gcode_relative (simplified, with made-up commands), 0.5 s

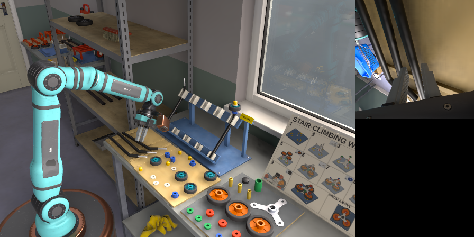R 162 472 38, 11 -58 -81, 4 81 -58, 23. Base. Camera 1237 -387 924, -60 63 -49, 74 68 -2

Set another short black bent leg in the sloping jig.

G91 G1 X0.2 Y-2.5 Z-2.5 A0.0 B-0.2 C0.0 S22.5
